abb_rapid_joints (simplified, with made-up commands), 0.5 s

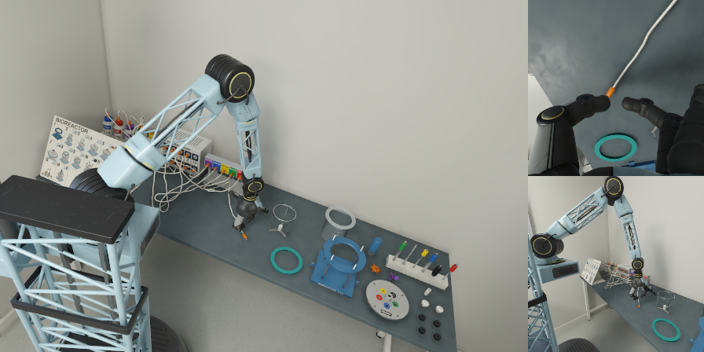R joints 39 49 -5 117 24 12 -39, 483 -387 869, 6 -2 -100, 89 -45 6, 17, tips 0 -21 158, 30 125 157, 0 19 160, -30 125 157. Torso joints 649. Base. Camera -588 -432 2015, 78 1 -62, 15 -97 17
MoveAbsJ [39.1,49.3,-4.6,117.0,24.5,11.6,-39.1], v10, fine, tool0;
g_MoveTo 17.2;
Set_thumb [0.0,-21.1,157.8];
Set_index [30.3,124.7,156.9];
Set_middle [0.0,19.3,160.0];
Set_ring [-30.3,124.7,156.9];
Set_torso [648.6];
Set_base [0.0,0.0,0.0];

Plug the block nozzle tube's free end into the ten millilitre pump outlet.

MoveAbsJ [41.5,55.0,-1.7,115.0,23.7,6.8,-40.5], v150, fine, tool0;
g_MoveTo 16.9;
Set_thumb [0.0,-21.3,157.7];
Set_index [30.3,125.0,157.2];
Set_middle [0.0,19.4,159.9];
Set_ring [-30.3,125.0,156.6];
Set_base [0.1,0.0,0.0];
